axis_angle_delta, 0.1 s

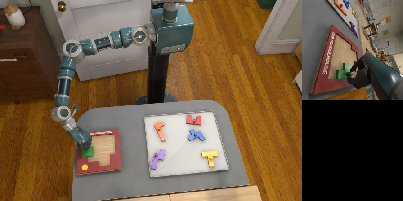R 494 -547 52, 35 -15 -92, 55 83 7, 8, tips 15 29 125, 16 60 126, 6 44 69, -10 41 61, -21 40 55. Base. Camera 1024 -353 1260, -51 14 -85, 23 97 3

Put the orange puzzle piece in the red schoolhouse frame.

position: -0.1 0.3 2.1; rotation: 0.13 0.11 0.98 0.5; gripper: 2.1; thumb: 0.0 -1.0 0.0; index: -0.1 1.2 -0.1; middle: 0.0 0.0 0.2; ring: 0.0 0.0 0.2; little: 0.0 0.0 0.2
base: 0.0 0.0 0.0
